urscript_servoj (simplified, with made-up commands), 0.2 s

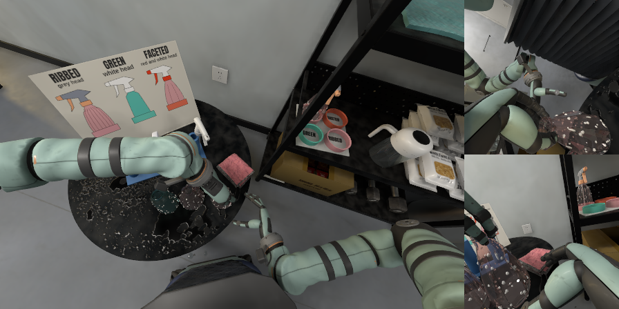R joints 39 55 -86 126 94 93 -35, 396 -117 82, 52 69 -50, 80 -60 0, 81, tips 12 -7 104, 18 86 105, 3 86 105. L joints 95 41 -79 110 109 -57 -53, 438 -57 165, 19 -24 -95, 78 63 0, 20, tips 13 -22 104, 18 -55 105, 4 -54 105. Torso joints 11. Base. Head -12 34. Camera 334 -18 636, 41 -17 -90, -17 -98 10
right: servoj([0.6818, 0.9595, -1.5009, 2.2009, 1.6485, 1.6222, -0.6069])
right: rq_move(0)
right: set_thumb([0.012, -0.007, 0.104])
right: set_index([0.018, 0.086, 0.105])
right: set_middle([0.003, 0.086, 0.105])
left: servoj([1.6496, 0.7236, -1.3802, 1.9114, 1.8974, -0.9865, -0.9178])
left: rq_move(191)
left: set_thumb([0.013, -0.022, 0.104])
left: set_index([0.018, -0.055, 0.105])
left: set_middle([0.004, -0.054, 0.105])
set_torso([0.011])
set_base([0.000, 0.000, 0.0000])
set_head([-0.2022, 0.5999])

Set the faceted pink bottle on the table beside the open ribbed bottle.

right: servoj([0.6819, 0.9587, -1.5015, 2.1987, 1.6482, 1.6213, -0.6048])
right: set_thumb([0.012, -0.008, 0.104])
right: set_index([0.018, 0.087, 0.105])
left: servoj([1.6152, 0.7016, -1.3963, 1.8727, 1.8652, -0.9652, -0.9547])
left: rq_move(238)
left: set_thumb([0.015, -0.034, 0.101])
left: set_index([0.018, -0.046, 0.103])
left: set_middle([0.004, -0.052, 0.104])
set_base([0.000, 0.000, 0.0001])
